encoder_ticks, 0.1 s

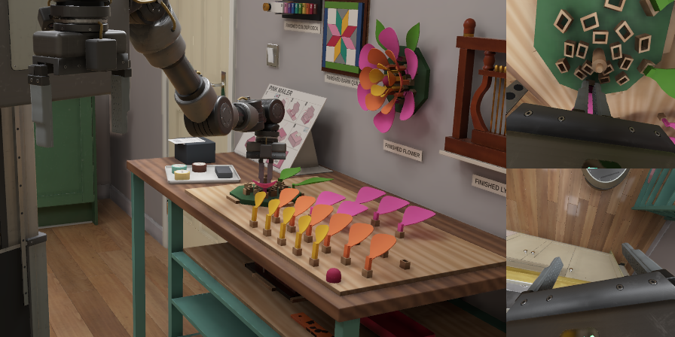R joints 124 36 -118 108 -75 24 159, 505 -278 1261, 0 0 -100, 0 100 0, 110. L joints 0 38 104 54 -17 -102 -141, 50 782 901, 12 -18 -98, 84 54 0, 9. Torso joints 927. Base. Camera 1203 -893 1432, -57 79 -23, 81 59 2
3459,2453,709,3279,1193,2318,3858,110,2044,2475,3237,2657,1850,883,444,9,927,0,0,2048

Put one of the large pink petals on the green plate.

3459,2453,709,3279,1193,2318,3858,110,2044,2475,3237,2657,1850,883,444,18,927,0,0,2048
